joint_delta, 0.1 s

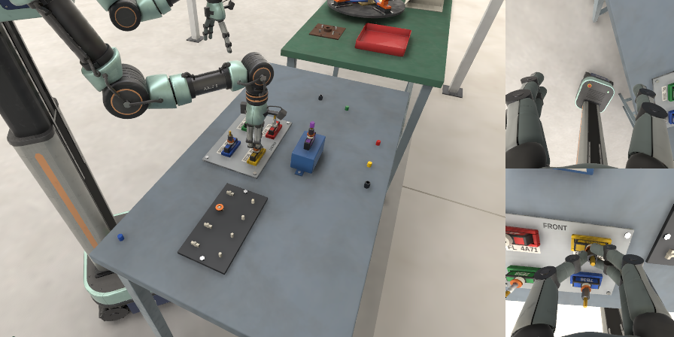R joints 13 -1 82 -2 -94 125, 490 -229 887, 0 -1 -100, -57 -82 0, 2, tips 0 -10 145, 12 9 146, -12 10 146. L joints 19 4 93 4 -111 109, 509 259 994, 0 0 -100, 31 -95 0, 126, tips 0 75 145, 12 -74 147, -12 -74 147. Torso joints 885. Base. Camera 231 -929 1512, 23 67 -70, 94 -33 0

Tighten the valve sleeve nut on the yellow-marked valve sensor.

R503501496500498785498t500509496i500494497m500493497 B500500500
